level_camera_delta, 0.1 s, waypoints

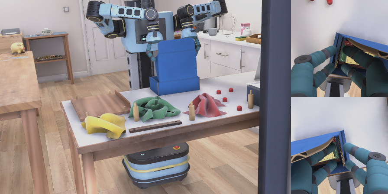R 36 306 1727, 5 97 -23, -100 4 -6, 12, tips 19 -14 131, 19 14 131, -19 18 131, -19 -13 131. L 220 306 1779, 8 97 -23, -88 -4 -47, 8, tips 19 13 131, 19 -12 130, -19 -16 131, -19 11 130. Base. Camera 491, -2 28 96, 100 7 0

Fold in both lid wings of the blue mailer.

R493468514499490502488t500504498i500495498m500491497r500506498 L500468513501514498501t500500500i500499500m500502500r500500500 B500500500
